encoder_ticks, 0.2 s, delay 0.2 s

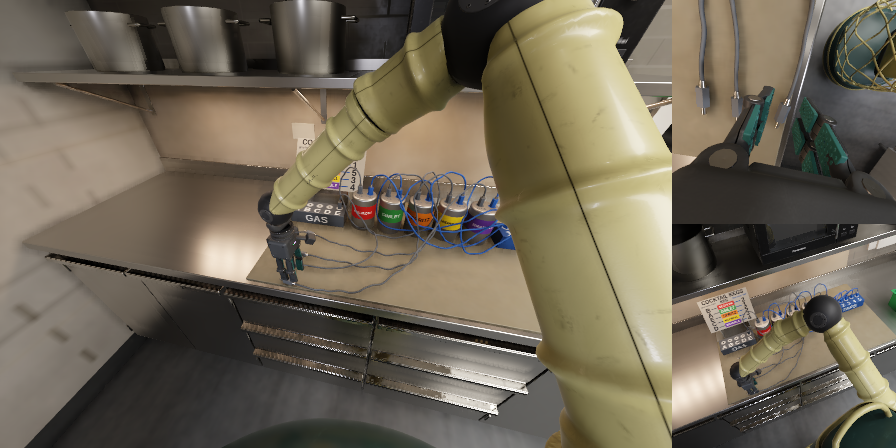R joints 135 -9 47 104 138 47 173, 584 205 79, 2 -5 -100, -99 16 -3, 36. Torso joints 660. Base. Camera 137 11 603, 80 10 -60, 13 -99 0
3589,1946,2585,3234,3622,2580,4015,36,660,0,0,2048

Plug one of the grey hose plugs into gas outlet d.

3593,1930,2557,3239,3682,2530,4013,36,660,0,0,2048
